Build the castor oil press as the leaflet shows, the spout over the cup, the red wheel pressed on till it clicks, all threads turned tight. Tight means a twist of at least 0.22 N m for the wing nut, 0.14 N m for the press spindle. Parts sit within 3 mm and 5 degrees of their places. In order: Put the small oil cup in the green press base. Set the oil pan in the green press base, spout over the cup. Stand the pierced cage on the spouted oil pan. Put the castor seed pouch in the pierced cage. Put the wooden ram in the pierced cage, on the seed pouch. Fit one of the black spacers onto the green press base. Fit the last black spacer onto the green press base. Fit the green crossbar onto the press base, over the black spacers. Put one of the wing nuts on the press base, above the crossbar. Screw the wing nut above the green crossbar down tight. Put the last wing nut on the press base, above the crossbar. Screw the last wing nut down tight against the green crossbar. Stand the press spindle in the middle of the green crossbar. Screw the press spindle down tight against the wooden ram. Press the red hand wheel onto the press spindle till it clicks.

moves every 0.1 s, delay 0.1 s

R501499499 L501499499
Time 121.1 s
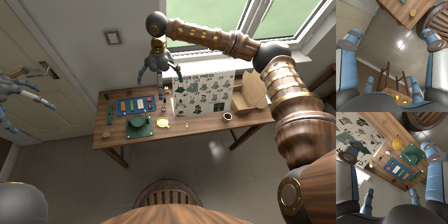C557 R491639389500600500400500495196t500390679i609500679m500609679r391500679e589579356 L344634342500600500600500506196t500610679i610500679m500390679r390500679e337604246

B500502500
B501507501
B503514503
B504522504
B505529505
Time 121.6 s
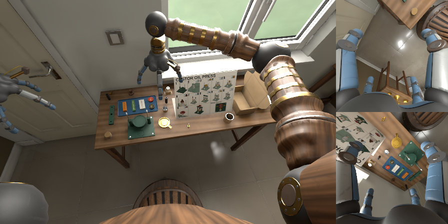C557 R490639390500600500400500494196t500390679i609500679m500609679r391500679e587579357 L343633342500600500600500506196t500610679i610500679m500390679r390500679e336604246

B506535506
B508540507
B508544508
B508548509
B509552509
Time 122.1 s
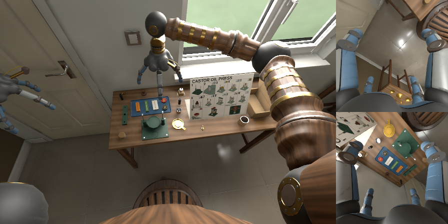C557 R490639389500600500400500494196t500390679i609500679m500609679r391500679e589579356 L343634342500600500600500506196t500610679i610500679m500390679r390500679e337604246

B510555509
B510556510
B510556510
B510556510
B509555510
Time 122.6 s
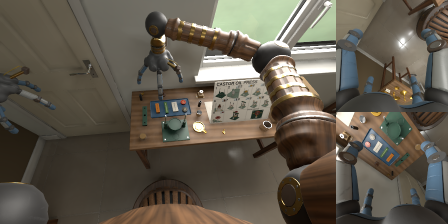C557 R491639389500600500400500495196t500390679i609500679m500609679r391500679e590579356 L344634342500600500600500506196t500610679i610500679m500390679r390500679e337604246

B509553510
R502499498 L502498498 B509550509
B508546508
B507542507
B507536506
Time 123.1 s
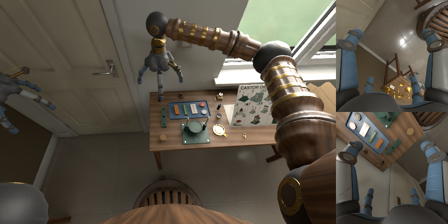C557 R491639389500600500400500495196t500390679i609500679m500609679r391500679e590579356 L344634342501600500600500505196t500610679i610500679m500390679r390500679e338604246

B506530505
B505524505
B503517503
B502510502
hold
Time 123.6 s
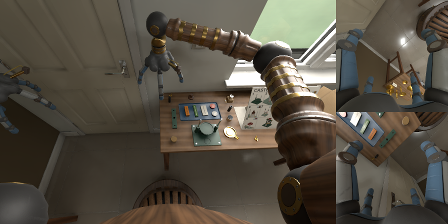C557 R492639389501600500400501495196t500390679i609500679m500609679r391500679e591579356 L344634342501600500600499505196t500610679i610500679m500390679r390500679e338604246

hold
hold
hold
hold
hold
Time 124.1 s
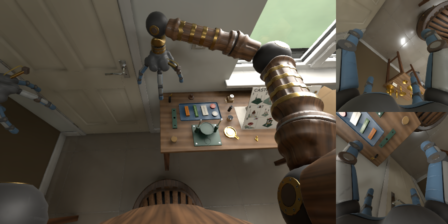C557 R491639389500600500400500494196t500390679i609500679m500609679r391500679e589579356 L343633342500600500600500505196t500610679i610500679m500390679r390500679e337604246

hold
hold
hold
R502500499 L502500499
R501506499e497507501 L501505499e500506503
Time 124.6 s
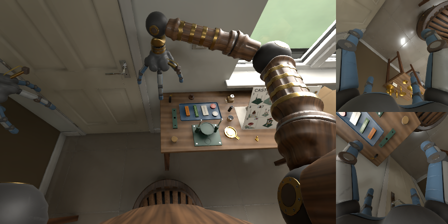C557 R491639389500600500400500495196t500390679i609500679m500609679r391500679e589579356 L344634342500600500600500505196t500610679i610500679m500390679r390500679e337604246

R500514499e497515501 L500513499e500514503
R500521499e497521501 L501520499e500520503
R501524499e498524500 L501524499e501523502
R502523499e498524500 L501524499e501522502
R502520498e498521500 L502520499e500520502
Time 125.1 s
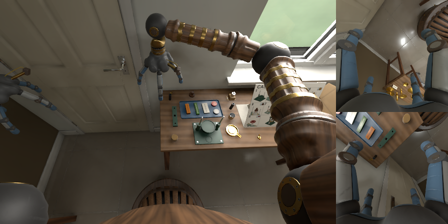C557 R491641389500600500400500495196t500390679i609500679m500609679r391500679e589580356 L343636342500600500600500506196t500610679i610500679m500390679r390500679e338605246

R502516498e497518501 L502515498e499518503
R501509499e497513501 L501508498e499514504
hold
R501499499
hold
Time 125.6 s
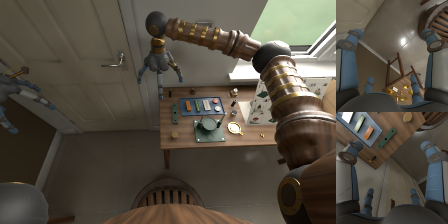C557 R491639389500600500400500495196t500390679i609500679m500609679r391500679e589579356 L343633342500600500600500505196t500610679i610500679m500390679r390500679e337604246

hold
hold
R514502498501502500500t500505500i495500500m500495500r505500500
R528505497502505500500t500511500i489500500m500489500r511500500
R539507496502507499500t500511500i489500500m500489500r511500500
R546508495502507499500t500509500i489500500m500489500r511500500e536505486
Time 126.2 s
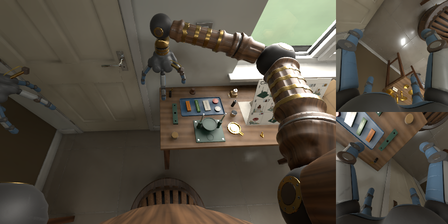C557 R499641389501600502400501499183t500399679i601500679m500601679r399500679e599581353 L344634342500600500600500506196t500610679i610500679m500390679r390500679e337604246

R549509495502508499500t500506500i489500500m500489500r511500500e539505483
R551509495503509499500t500505500i489500500m500489500r511500500e540506480
R551510495503509499500t500506500i489500500m500489500r511500500e538507478
R551510495502509499500t500507500i489500500m500489500r511500500e538505476
R552509495502509498500t500508500i489500500m500489500r511500500
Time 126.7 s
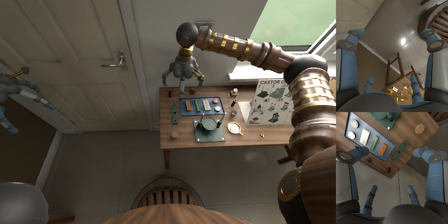C557 R525646387503600507401501516155t500410679i584500679m500584679r416500679e622584341 L343633342500600500600500506196t500610679i610500679m500390679r390500679e337604246

R552509495503509498500t500508500i489500500m500489500r511500500
R551510495503509499500t500509500i489500500m500489500r511500500
R551510495502509499500t500509500i489500500m500489500r511500500
R552511495502509498500t500509500i488500500m500488500r512500500e530502470
R552511496503509498500t500509500i488500500m500488500r512500500e528501469
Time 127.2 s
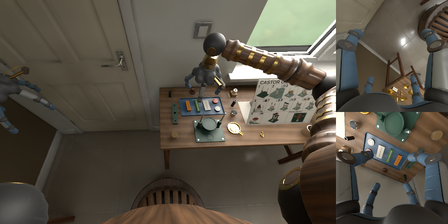C557 R553651385506599511406502533124t500424679i567500679m500567679r433500679e641588324 L343633342500600500600500506196t500610679i610500679m500390679r390500679e337604246

R551511496503509499500t500510500i488500500m500488500r512500500e526504467
R550513495503509499500t500511500i487500500m500487500r513500500e524506466
R550514495503508498500t500512500i487500500m500487500r513500500e522505467
R550515495503508498500t500512500i487500500m500487500r513500500e519506467
R549517495503509499500t500513500i494500500m500494500r506500500e516508467
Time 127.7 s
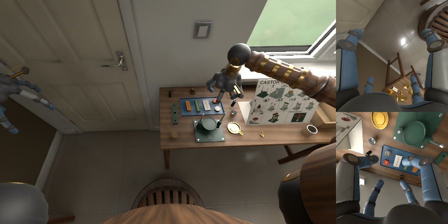C557 R581659384511598515412502548088t500441679i548500679m500548679r452500679e655591304 L343633342500600500600500506196t500610679i610500679m500390679r390500679e337604246

R548520495503509499500t500513499i494500499m500494499r506500499e514508468
R545523496503509499500t500513499
R540526496503509499500t500509496i482500494m500482494r518500494
R532529497502508498500t500501500i499500500m500499500r501500500
R523530497502506498500t500503500i496500499m500496499r504500499
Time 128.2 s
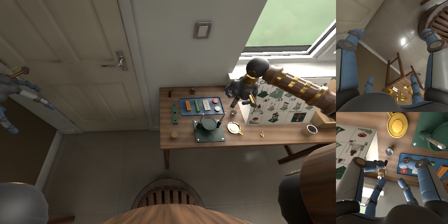C557 R605672382515597518422500562055t500460677i534500676m500534676r466500676e660597288 L343633342500600500600500505196t500610679i610500679m500390679r390500679e336604247

R514527498502505499500t500516494i481500491m500481491r519500491
R506524498502504500500t500499501i505500502m500505502r495500502e497511496
R502520499t500495503e497508500
R501514499
R500507499t500498501
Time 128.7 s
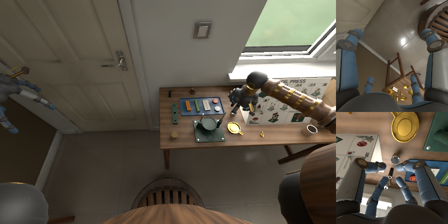C557 R610685382517597519426500567058t500460679i537500678m500537678r463500678e659603284 L343633342500600500600500506196t500610679i610500679m500390679r390500679e336604247

R500502499
hold
hold
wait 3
R500498499
hold
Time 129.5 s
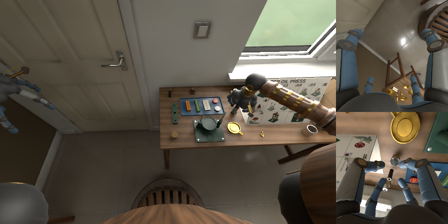C557 R610686382517597519426500567061t500460679i540500679m500540679r460500679e659603284 L343633342500600500600500506196t500610679i610500679m500390679r390500679e336604247

R501499499
hold
hold
R500511499500500499500
R499522499
R500526499
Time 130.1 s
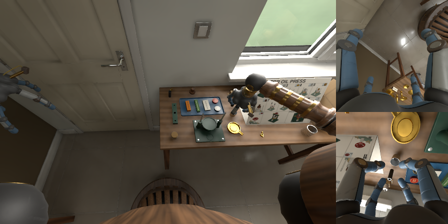C557 R610689382518597519426500567062t500460679i540500679m500540679r460500679e658606285 L343633342500600500600500506196t500610679i610500679m500390679r390500679e336604247

R500525499
R500522499
R500518499
R501514499
R501510499
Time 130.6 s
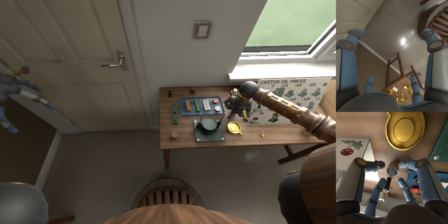C557 R610702382518597519426500567062t500460679i540500679m500540679r460500679e655612284 L343633342500600500600500506196t500610679i610500679m500390679r390500679e336604247

R500505499
hold
hold
hold
R501500499t500505500i494500500m500494500r506500500
hold
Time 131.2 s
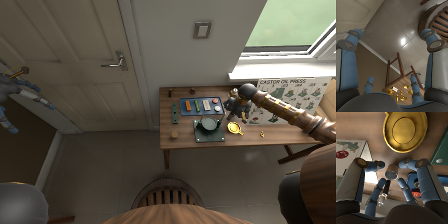C557 R610704382518596519426500567059t500461679i539500679m500540679r460500679e655612284 L343633342500600500600500506196t500610679i610500679m500390679r390500679e336604247

Rt500505500i494500500m500494500r506500500
Rt500505500i494500500m500494500r506500500
Rt500505500i494500500m500494500r506500500
Rt500505500i494500499m500494499r506500499
Rt500505500i494500499m500494499r506500499
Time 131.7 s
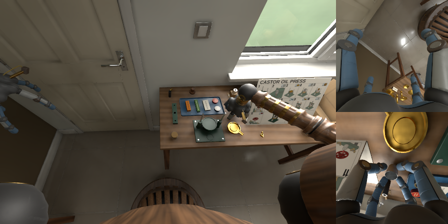C557 R610704382518596519426500567041t500469679i530500679m500530679r470500679e655612284 L343633342500600500600500506196t500610679i610500679m500390679r390500679e336604247

Rt500505500i494500500m500494500r506500500
Rt500505500i495500500r505500500
Rt500501500i501500500m500495500r500500499
Rt500503498i495500497m500496497r506500497
Rt500507496i489500494m500490494r512500494
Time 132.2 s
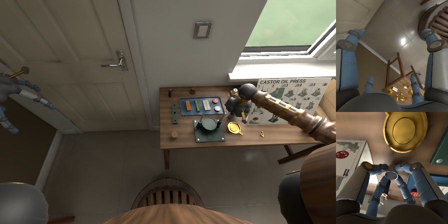C557 R610704382518596519426500567033t500473679i527500679m500525679r473500679e655612284 L343633342500600500600500506196t500610679i610500679m500390679r390500679e336604247

Rt500511494i483500492m500486492r516500492
Rt500510495
hold
Ri485499493
Rr514500494
hold
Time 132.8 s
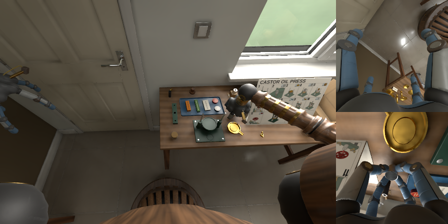C557 R610704382518596519426500567031t500474678i526500679m500524678r475500678e655612284 L343633342500600500600500506196t500610679i610500679m500390679r390500679e336604247

hold
R501487499
R500473499e506485504
R500461499
R499453498499501500500
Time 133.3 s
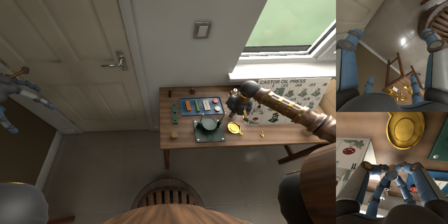C557 R610694382518596520426500567031t500474678i526500679m500524678r474500678e657607284 L343633342500600500600500506196t500610679i610500679m500390679r390500679e336604247

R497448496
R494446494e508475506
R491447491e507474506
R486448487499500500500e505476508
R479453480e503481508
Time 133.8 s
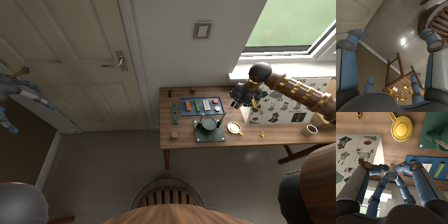C557 R606665378518597519427501568031t500474678i526500679m500524678r474500678e662594286 L343634342500600500600500506196t500610679i610500679m500390679r390500679e336604247

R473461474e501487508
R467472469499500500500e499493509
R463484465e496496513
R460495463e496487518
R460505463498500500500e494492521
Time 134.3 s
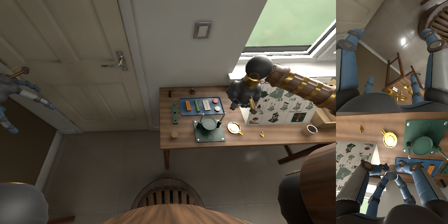C557 R588652361519596518427501568031t500474678i526500679m500524678r474500678e662588291 L343633342500600500600500506196t500610679i610500679m500390679r390500679e336604247

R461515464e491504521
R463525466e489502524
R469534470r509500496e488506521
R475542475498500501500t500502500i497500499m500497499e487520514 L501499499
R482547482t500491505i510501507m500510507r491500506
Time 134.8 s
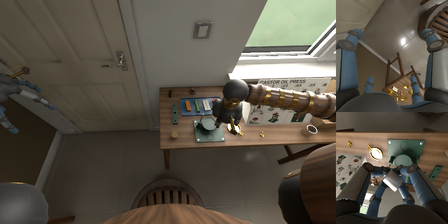C557 R570668344519597516427503568010t500483674i512499672m500512672r488500673e656593302 L343634342500600500600500506196t500610679i610500679m500390679r390500679e337604247

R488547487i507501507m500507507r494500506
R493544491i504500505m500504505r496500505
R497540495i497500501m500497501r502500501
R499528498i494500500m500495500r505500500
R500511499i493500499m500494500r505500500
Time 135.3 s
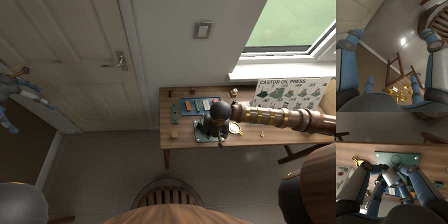C557 R566690340519597515427503568024t500474679i517500680m500517679r483500679e651605301 L343634342500600500600500505196t500610679i610500679m500390679r390500679e337604247

Ri493500499m500494500r505500500
R501499499i498500499m500494499r506500499
R501490499m500493499r506500499
R502476499m500493499r506500500
R509464500500501501500t500501500i499500500m500495499
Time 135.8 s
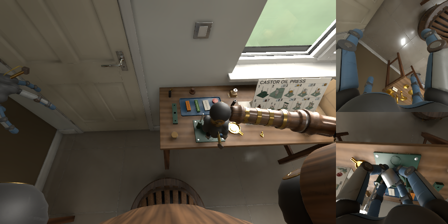C557 R566686340518597516427503568018t500474679i514500679m501511680r489499680e652603301 L343634342500600500600500506196t500610679i610500679m500390679r390500679e337604247

R518459501499502503500t500505498i493500497m499492495r507501496
R533466503499502503500t500509496i487501493m499487491r512501491
R547479504499502503500t500510495i484501491m499484489r514502489
R554492505499502503500
R556502506500502504500t500505498m500485491r513504492e522477447
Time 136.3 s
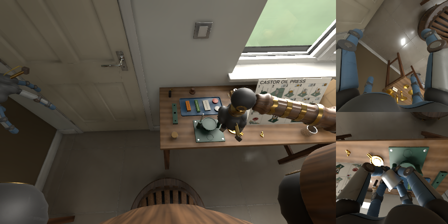C557 R585672343514598513429500570007t500482676i510497677m500508678r493496677e665590282 L343634342500600500600500506196t500610679i610500679m500390679r390500679e337604247

R556508506500502504500t500494503i502503502m500501501r497504502e515483451
R556510505499502503500t500499503m500497501r501504502e511487456
R555510505499502503500i502503501e508489461
R554510505500502503500t500503501e505492466
R554510505500502503500t500501499i494501497m499491495r505502497e504493470
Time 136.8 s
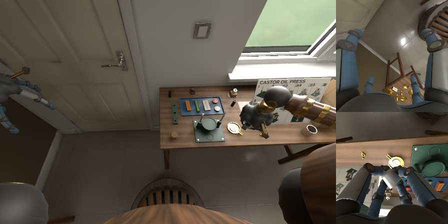C557 R614677346507599511432497573012t500480679i513499679m501511682r491498680e671582258 L343634343500600500600500505196t500610679i610500679m500390679r390500679e336604247

R555510505500502503500t500504497i488501494m499485491r510502493e502494476
R555510505500502503500t500508495i483501491m499480487r515502490
R555510505500502502500i485502491r515503490
R554510505500502502500m500482489
R554510505500502503500i486503492r515504491
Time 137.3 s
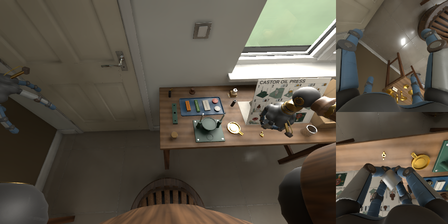C557 R644683350502599510435494576006t500483677i509497678m500508680r493496678e671581247 L343634343500600500600500506196t500610679i610500679m500390679r390500679e336604247

R554511505500502503500e500501498
R554512505499502502500
R551514505499502502500
R547518504500502502500
R539522503500502502500
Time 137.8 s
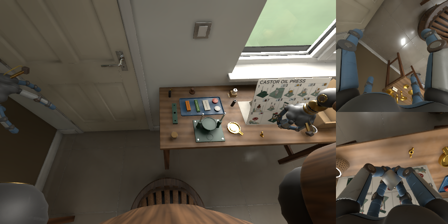C557 R673691353496600509438491578007t500483677i509497678m500509680r493496678e671585249 L343633343500600500600500505196t500610679i610500679m500390679r390500679e336604247

R530526502500501502500e496516513
R517527501500501501500e496514512
R507525500
R501520499
R499513499
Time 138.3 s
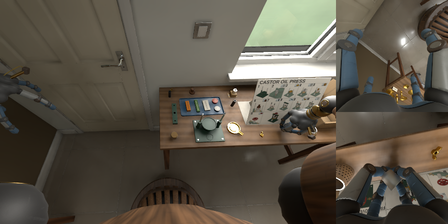C557 R682705354493599508439489579007t500483677i509497678m500509680r493496678e668593254 L343634342500600500600500505196t500610679i610500679m500390679r390500679e336604247

R498506500
hold
R500499499
hold
Rt500499499i496503498m500492496r505504497
Rt500496500i503503501m500503501r497504501
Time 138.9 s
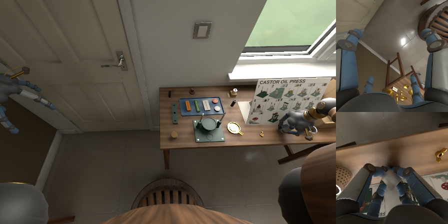C557 R681707354494599508439489579007t500482677i509497678m500509680r492496678e668595254 L343634342500600500600500506196t500610679i610500679m500390679r390500679e336604247

hold
Rt500496500i503502501m500503501r497503501
Rt500496500i503501500m500503500r497502500
Ri503501500m500503500r497501500
Ri503500500r497501500
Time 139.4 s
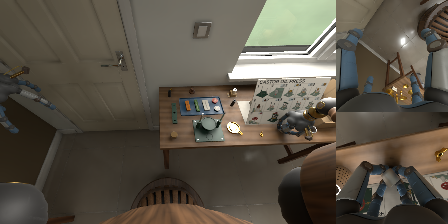C557 R681707354494599508439489579020t500476677i514500679m500515682r488500679e668595254 L343634342500600500600500506196t500610679i610500679m500390679r390500679e336604247

Ri503500500m500503500r497500500
Ri503500500m500503500r497500500
Ri503500500r497500500
Ri503500500m500500499r497500500
Rr497500500
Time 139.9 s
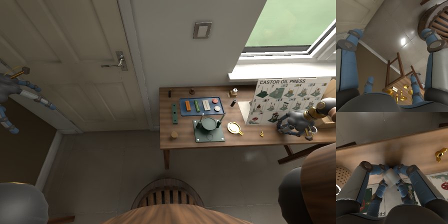C557 R681707354494599508439489579023t500475677i518500679m500518681r483500679e668595254 L343634342500600500600500506196t500610679i610500679m500390679r390500679e336604247

Rm500498499r497500500
Rt500496500i503500500m500498499r497500500
Rt500496499r497500500
Rt500496499m500499499r497500500
Rt500496499m500499499
